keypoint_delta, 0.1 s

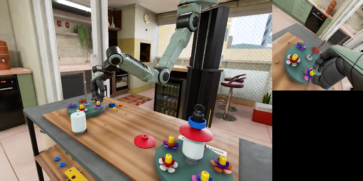R -200 242 720, 0 100 0, -70 0 72, 20, tips 19 36 149, 31 75 150, 8 76 150, -14 48 79. Base. Camera 345, 1 26 96, 100 -3 0

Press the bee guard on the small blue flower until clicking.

R514499497497500503503500497t500500500i500500500m500500500r500500500 B500500500
